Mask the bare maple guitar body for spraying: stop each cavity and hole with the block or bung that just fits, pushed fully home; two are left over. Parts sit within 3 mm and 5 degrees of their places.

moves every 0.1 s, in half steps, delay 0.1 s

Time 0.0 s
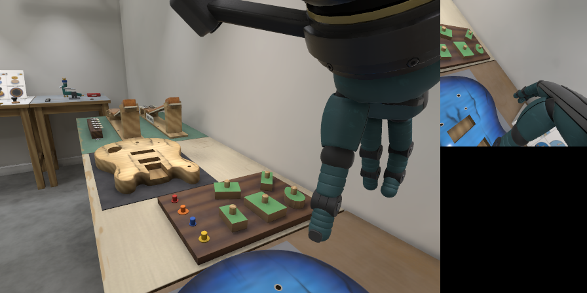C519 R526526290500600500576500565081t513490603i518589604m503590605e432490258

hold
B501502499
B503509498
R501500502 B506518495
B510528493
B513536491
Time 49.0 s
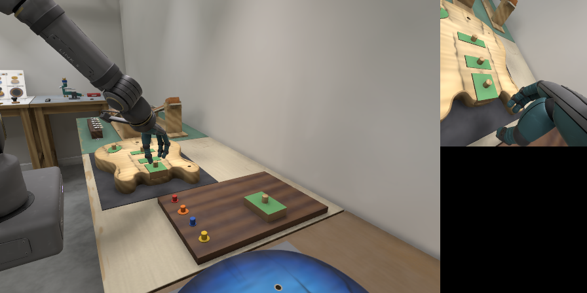C519 R461566409500600501554499584034t512516604i520562605m505563605e401466354

R580548413498564501500
R554566439498544501500
R530570468
R511550488497508499500
hold
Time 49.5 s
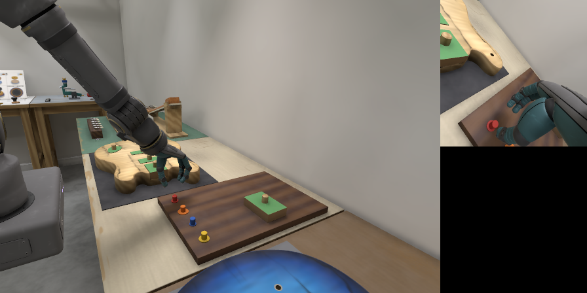C519 R472577396500600501577500564034t512516604i520562605m505563605e418473338

hold
hold
hold
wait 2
R502512499t500505500i500495500m500495500
R502522499
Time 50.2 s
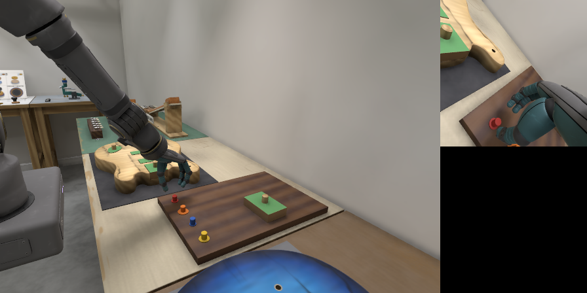C519 R472579396500600500577500564033t512517604i520561605m505562605e419474337

R502534499i500495500m500495500
R500536500t500504500i500495500m500495500
R500532500i500495500m500495500
R500526500t500503500i500495500m500495500
Rt500504500i500495500m500495500
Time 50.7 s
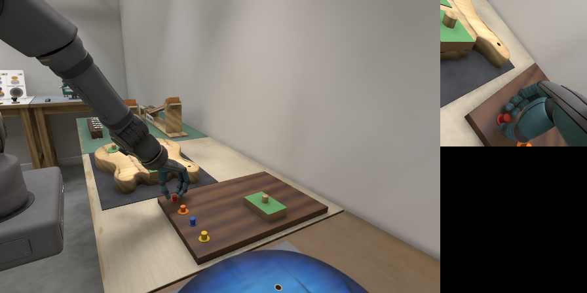C519 R472585396500600500577500564018t512523604i520553605m505553605e427481331

R502508499t500504500i500495500m500495500
Rt500504500i500496500m500496500
Rt500504500
Rt500504500
Rt500501500i500499500
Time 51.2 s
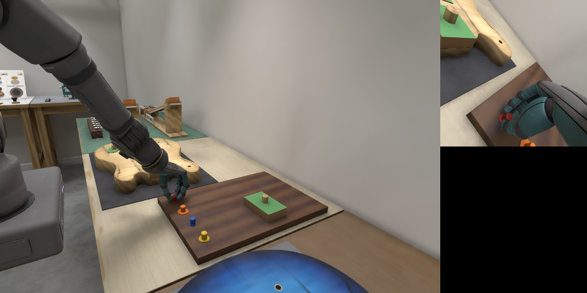C519 R472586396500600500577500564009t513527604i520549606m505548606e429482330

Rt501504499i499497499m500497499
Rt501508497i499494498m500495497
R500488500t501510497
R500468500t501510497i499494498m499494498
R505450503
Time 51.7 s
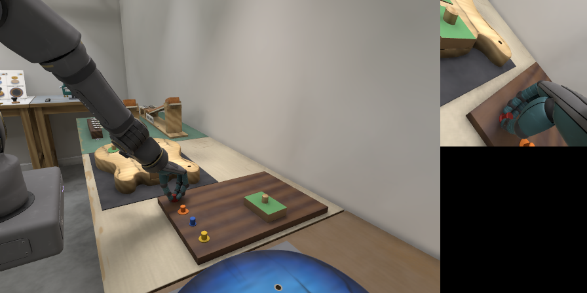C519 R472585396500600500577500564006t513529604i520547605m505547605e427480332

R511438509499500503500
R517434516
R527434527500498500500
R535440539
R541448546501496497500
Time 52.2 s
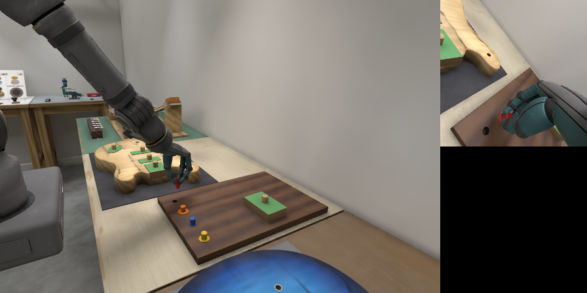C519 R476572400500600500576501564005t513529604i520547605m505546605e412469352

R543458552
R543470570500496500500
R540480596500494500500
R523490616500492500500
R501500625500492500500
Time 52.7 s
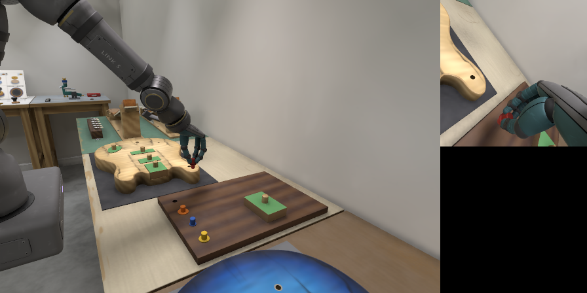C519 R484566414500600500574500567005t513529604i520547605m505546605e413470361

R473512622499492498500
R453524613501494497500
R456536583t500510497m500496498
R471546549502498499500
R487538519
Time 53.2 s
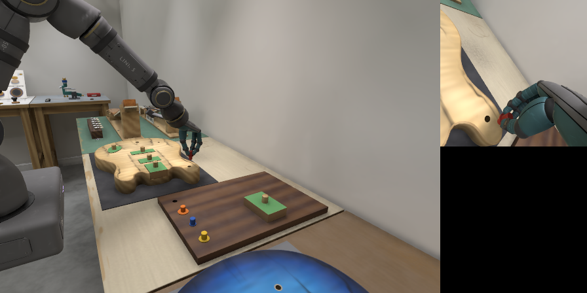C519 R477571438500600500571500570005t513529604i520547605m505546605e415475377

hold
R498506501
hold
hold
R502506499501500497500
R502512499505500494500
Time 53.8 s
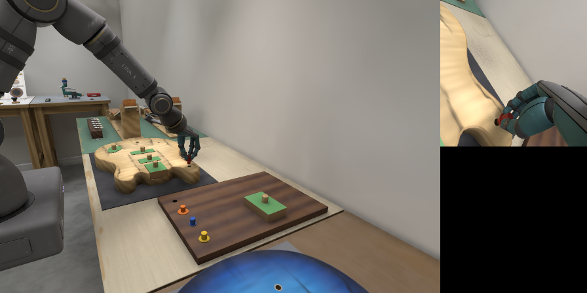C519 R477574439500600500571499571005t513529604i520547605m505546605e416476378

R502516499
R502516499
R502516499
R500516500
R499518498
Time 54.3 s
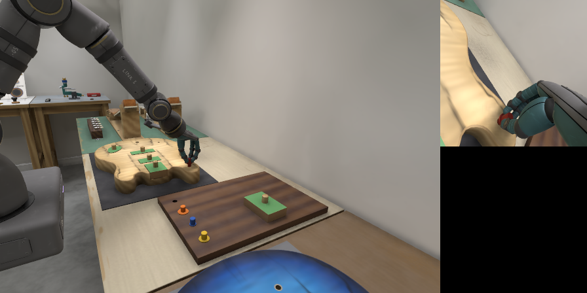C519 R477577439503600502571496571005t512529604i520547605m505546605e418477378

R499520498
R500522500
R500524500
R502528499
R499530498
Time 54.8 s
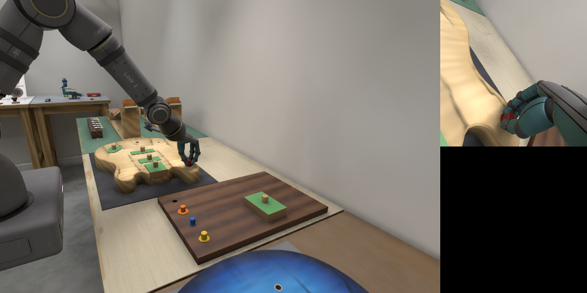C519 R477579439503600503571496570004t512529604i520546605m505546604e420478378

R499526498
hold
hold
hold
R501514497
R501504497
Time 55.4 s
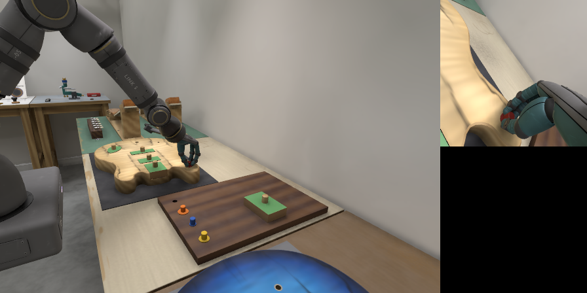C519 R477580439504600503571495570004t512529604i520546605m505546604e421478378

R501498497
R501494497
hold
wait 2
R502498499t501505499i499497499m500497499
Rt499500500i500499500m500499500
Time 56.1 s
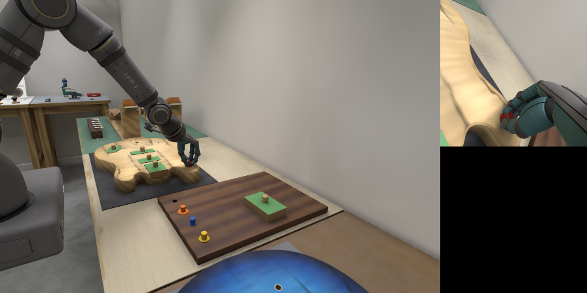C519 R477579439503600502571496570006t513528604i520547605m505546605e420478378

Rt500499500i500501500m500501500
R501492497t500499500i500502500m500502500
R501474497t500498500i500503500m500503500
R501452491t500498500i500503500m500503500
R504434465500506500500t500492500i500510500m500510500
R510430430500512500500t500489500i500513500m500513500
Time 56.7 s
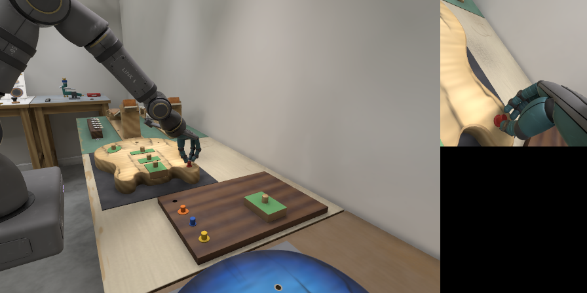C519 R477573437503600502571496570015t512525605i520552606m505552605e416475376

R516444397498522501500t500491500
R520466375499528503500m501506500
R521484364499534503500
R521494359499538503500
R521500357499540503500
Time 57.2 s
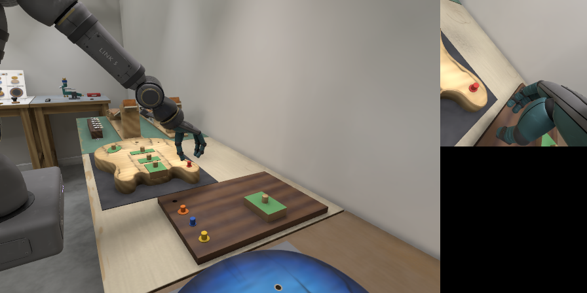C519 R481565412503600501584497554035t512516605i520563606m506562605e407468364

R521502357499540504500
R521506357499540504500
R522512361499538503500
R519522385499530503500
R516530409499522503500
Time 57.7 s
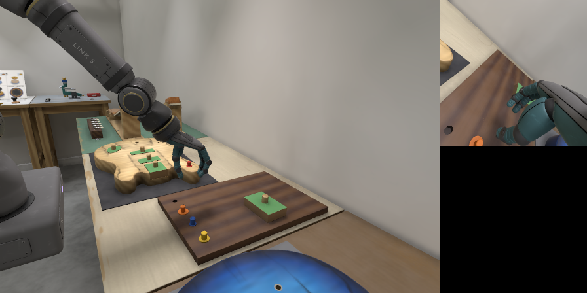C519 R484566385501600501595499530035t512516605i520563606m506563605e404467359

R511538427499518503500
R509544441498514501500
R507554460
R504554478500504500500e552518457
R502536493
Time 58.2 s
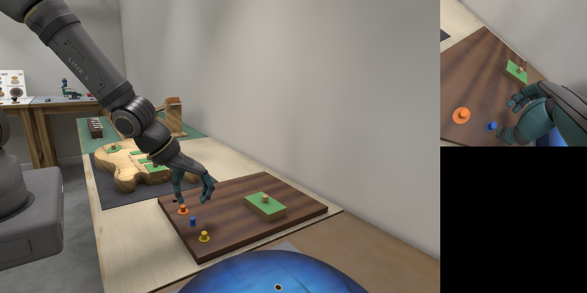C519 R486576372500600500598500519035t512516605i520563606m506563605e413469351

R501516497
hold
hold
hold
R502512499t501506500i500495500m500496500
R502522499i500494500m500495500
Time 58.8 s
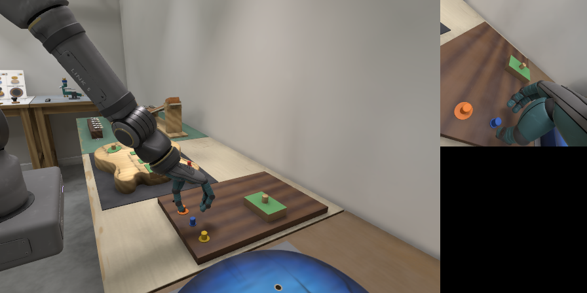C519 R487578371500600500598500519035t512516605i520563606m506562605e416470349

R502532499t500506500i500494500m500495500
R500536500t500505500i500494500m500495500
R500532500t500505500i500494500m500495500
R501526502t500504500i500494500m500495500
Rt500505500i500494500m500495500
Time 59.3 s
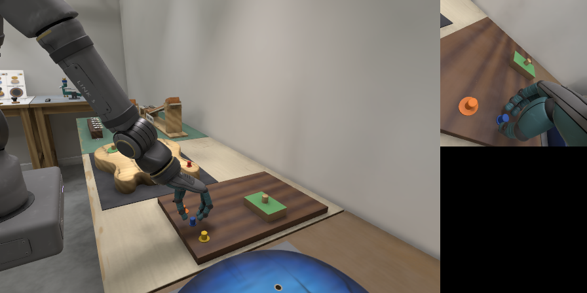C519 R486585371500600500598500519017t513525605i520553606m506554605e422473346

Rt500505500m500495500
R502502499t500503500i499498500m500497500
Rt500505499i499496499m500497499
Rt500508497i499495498m499496498
Rt501511496i499494498m499495498
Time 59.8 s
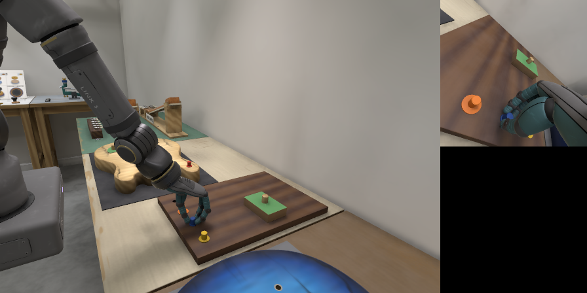C519 R487586371500600500598500519008t513529605i520548606m506549605e423474346

hold
Rt501508497
R500488500t500506499i499496499
R500466500
R501450504m500496498
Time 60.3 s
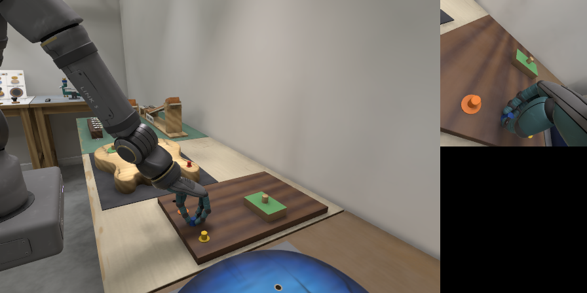C519 R487585371500600500598500519006t513530604i520547605m505549605e421473346

R501446510t501507498m500497499
R501450516500498500500
R502452518500496500500t501506498i500498499
R502454520t500505498m500498499
R503456529500494500500t500504498
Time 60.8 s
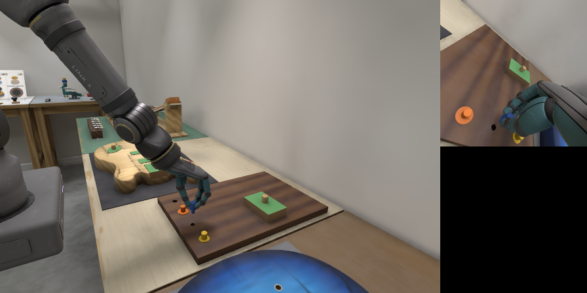C519 R487575374500600500598500520006t513530605i520547605m505549605e411468354

R503462543500492500500t500506498i499497499m500497498
R504468553500492500500
R504470560500490500500t501507498
R502474575500488500500
R501482598500482500500
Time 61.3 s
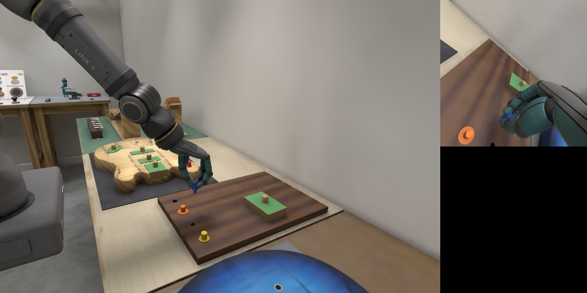C519 R487568382500600500597500525006t513530604i520547605m505549605e407467360

R497488620500476500500
R493494632500472500500
R486498636500470500500
R482500638500468500500
R476500637500468500500
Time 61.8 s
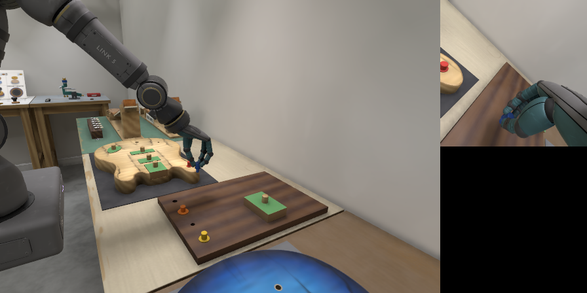C519 R486565407500600500591500541006t513530604i520547605m505549605e407469370

R471498635502466499500
R466498632502466499500
R461498631502466499500
R456500629500466500500t500506498i499496499
R449500627500466500500
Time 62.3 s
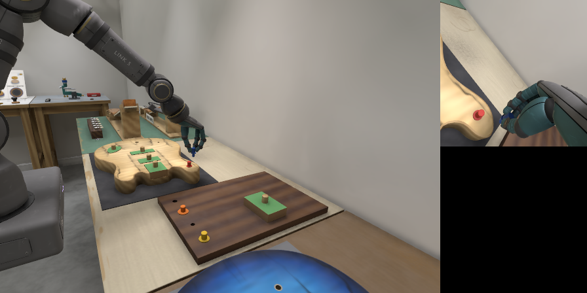C519 R479565438500600500577500564006t513530604i520547605m505549605e409475382

R444500624500464500500
R442498623503466501500
R437498620503466501500
R432498617503468501500
R427500615502468499500t501508498m500496499
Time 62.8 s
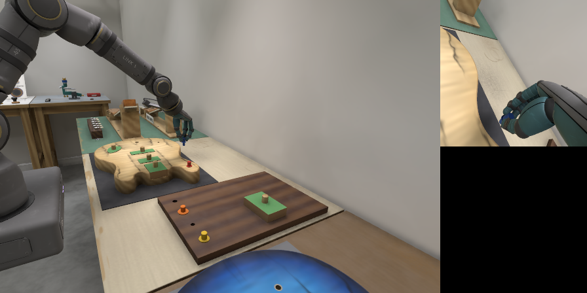C519 R468565463500600499560501580006t512530604i520546605m505549605e409479389

R424500612502470499500
R419500609500470500500
R415502604500472500500t501506498
R412508601500474500500
R410516595502478499500
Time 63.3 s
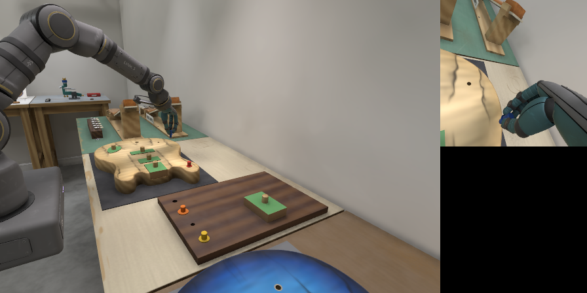C519 R451565487500600499540501591006t512530604i520546605m505549605e407488399

R424530578503482501500
R449544551
R476542524
R492528509502498499500
hold
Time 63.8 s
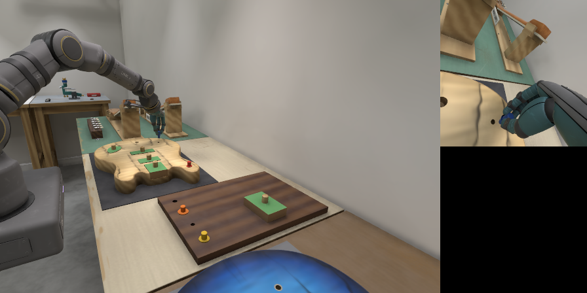C519 R437572502500600499530501596006t512530604i520546605m505549605e405498408

hold
hold
hold
R499506498506500500500
R499512496512500498500
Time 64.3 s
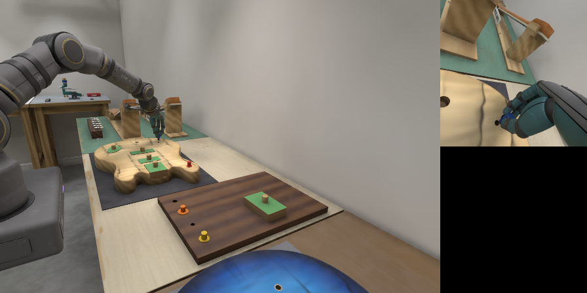C519 R436574502500600501529499596006t512530604i520546605m505549605e405498408

R498516494
R499514496
R501514497
R502516499
R501518497
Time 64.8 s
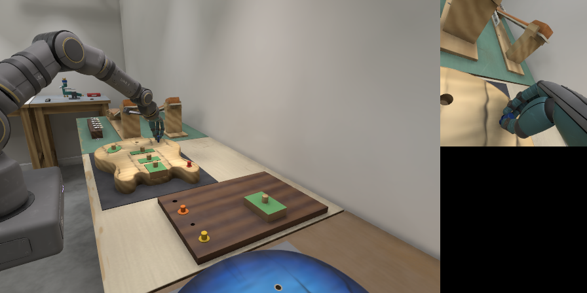C519 R436577502501600505529495596005t512530604i520546605m505549605e405498407

R501522497t501508497i499496498
R501524497t500509497m500496498
R499528498i499496498
R499528498
R499532498
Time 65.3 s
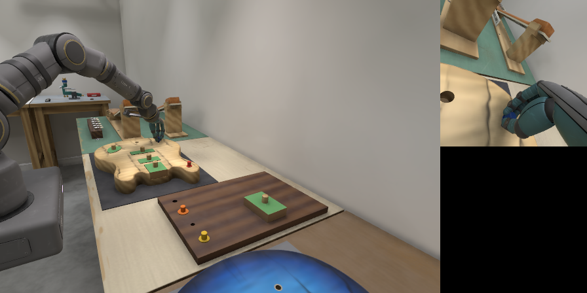C519 R436579502501600506529494595004t513531604i519545605m505549604e406499408

R499532498t501509497
hold
hold
R499514498t501507498i500497499m500497500
R499500498t500502500i500499500m500499500
R500488500t500499500i500501500m500501500
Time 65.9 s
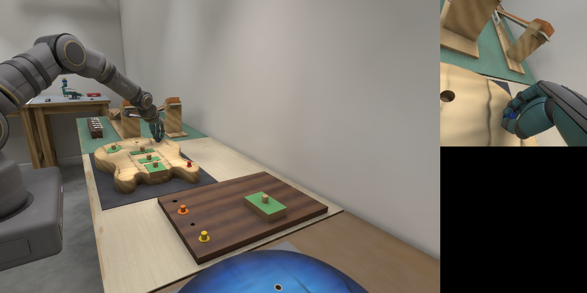C519 R436579502501600506529494595005t513530603i520545605m505549604e406499408

R500478500
R502468499
R503464497
R503472497
Ri500503500
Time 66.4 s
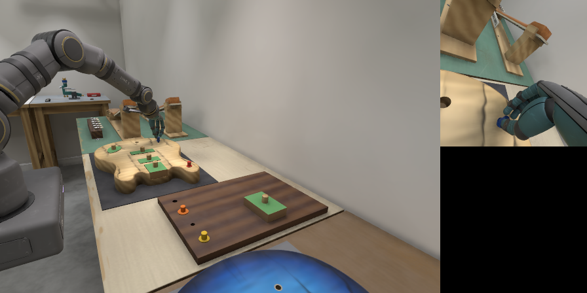C519 R436574502501600505529495596007t513529603i520546604m505550604e405497407

Rt500499501i500505501m500501501
hold
Rt500498501
Rm500501501
Rt500505500i500495500m501497501
R501498497
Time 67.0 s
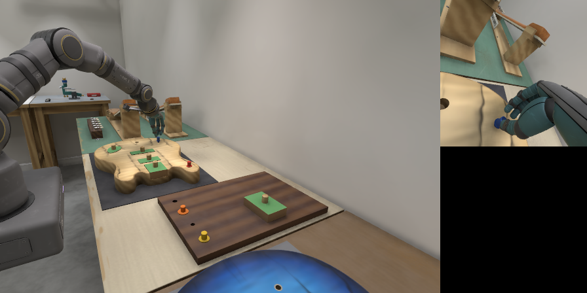C519 R436573502501600505529495596010t513528605i520550606m505551605e405496407

Rt500505500i500494500m500495500
R501500497t500505500i500494500m500494500
R502504499t500504500m500494500
R502512499t500502499i500497499m500499499
R502518499t500506498i499495498m499497498
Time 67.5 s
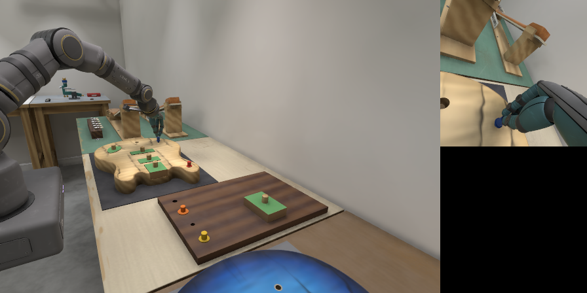C519 R436574502501600505529495596000t513534605i520543606m506543606e405496407

R501524497t501511497i499494498m499495498
R501528497t501509498i499497499m500496499
R501538497t502512496i499497498m500495498
R501540497t502509497i499497499m500496499
R501540497t502511496i498494498m499496498
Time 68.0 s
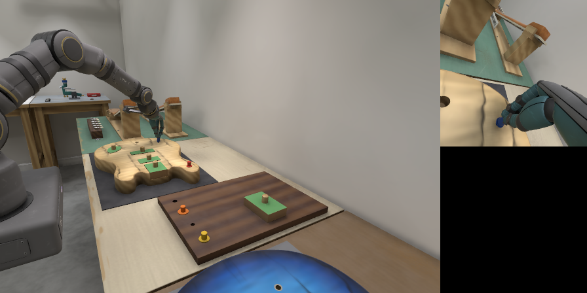C519 R436575502501600507529493595000t512537604i520541605m505542604e406498407

hold
hold
hold
R502518499t502510496m500496499e495504504
R500502500t502505498i499498499m500499500e492496500
R500496500t501497500i501505500m501505501e491492497
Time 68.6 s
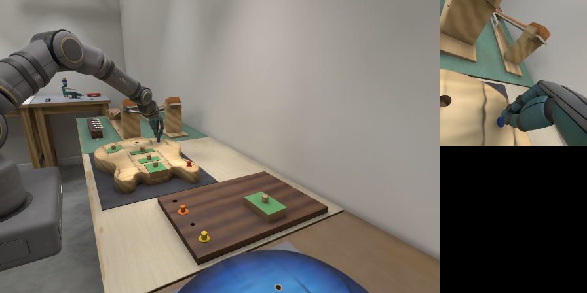C519 R436575502501600506529494595000t512537604i520541605m505542604e405498407

R500494500t501491500i501512501m501510501e495494497
R502492499t501490500i501510500e497496499
R502490499t500490501i500507500m500507501
Rt500496501m500503501
Rm500501500
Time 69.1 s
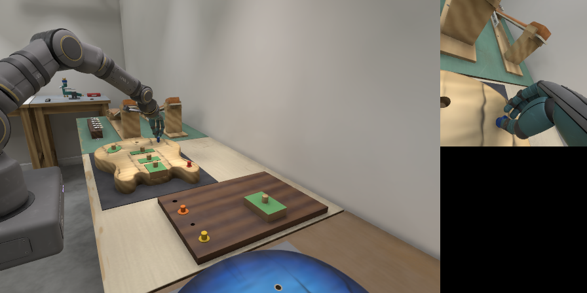C519 R436574502501600505529495596013t513527604i520552605m505552605e404497407

hold
R501498497
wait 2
Rt500507499i500495500m500495500
R502498499
Rt500506500i500495500m500495500
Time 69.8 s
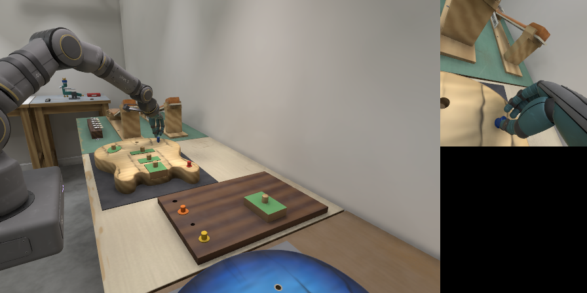C519 R436574502501600505529495596006t513531604i520549606m505549605e404496407

R501502497t500504500i500494500m500495500
R501508497t500504500i500494500m500495500
R501514497t500502500i499497500m500499500
R501520497t500505499i499497499m500498499
R501524497t501510497i498494498m499496498
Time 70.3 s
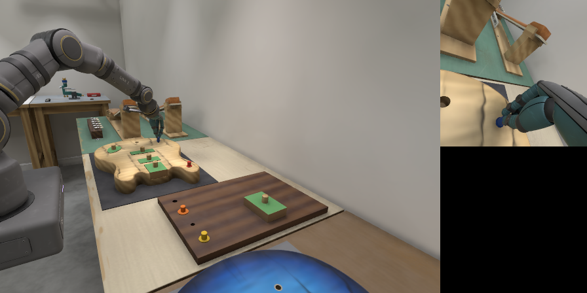C519 R436575502501600506529494596000t513535605i520542606m505544605e405497407

R501536497500500500500t501512496i499495498m499495498
R501544497
R502546499
hold
hold
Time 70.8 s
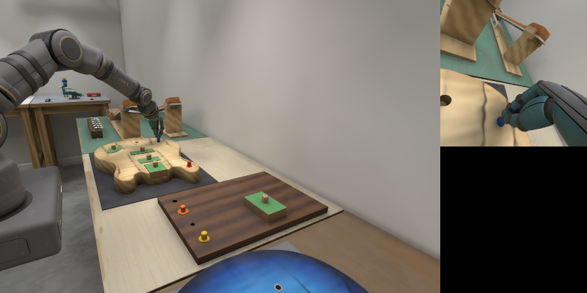C519 R436576502502600507529493595000t513537604i520542605m504541603e405498408

hold
R503516501
R503496501t501503499i500502500m501503501
R503472501t500489501i501512501m501514502
R506450494t500480500i500519500m501520501
R517438459500506500500t500480501i501518500m500517501
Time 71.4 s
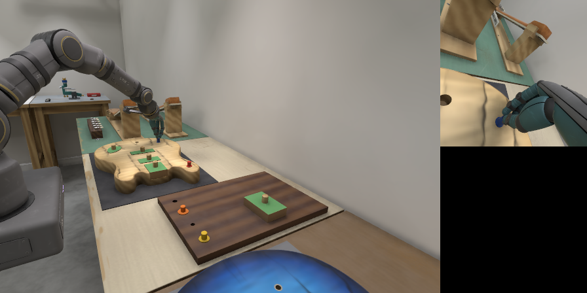C519 R436573502501600505529494596011t513529605i521551606m505553605e404496407

R532444421500512500500i499511499
R543462390500518500500t500494500
R549478376498522501500
R552490369498526501500i500501500
R553496366498528501500
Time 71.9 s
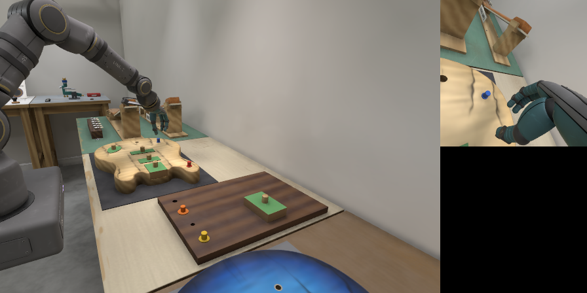C519 R445565481502600505541494591034t513516605i520562605m505562605e404481393

R555500366499532503500
R555500366497532503500
R555500366496534501500
R553500366496536501500
R553502368498536501500
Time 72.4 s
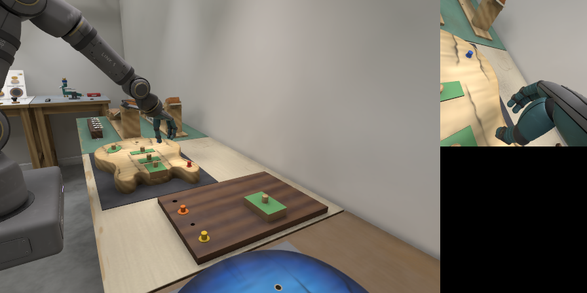C519 R456565453502600504562496579035t513516605i520563605m505562605e402472380

R555502368498538501500
R555500368498538501500
R553500368497538503500
R553500368497538503500
R555502368497538503500
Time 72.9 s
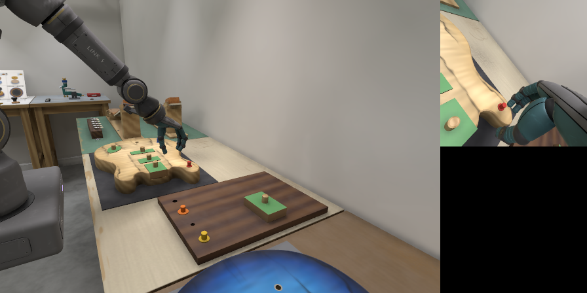C519 R466565427502600503579497561035t513516605i520563605m505562605e400468371

R555502368498536501500
R555502368498536501500
R555502368498536501500
R555502368499536503500
R555502368499534503500
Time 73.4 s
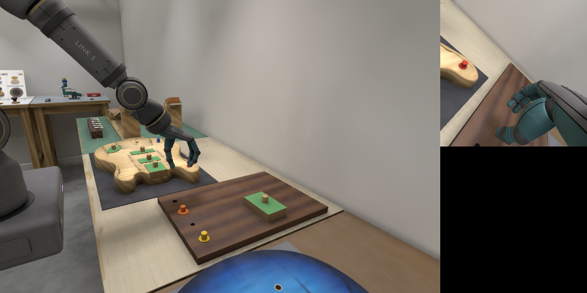C519 R478565396501600501594499535035t513516605i520563605m505562605e400466362

R555502368498532501500
R556504370498530501500
R553510373498526501500
R545524390499522503500e543510484
R536534407500518500500e548512481
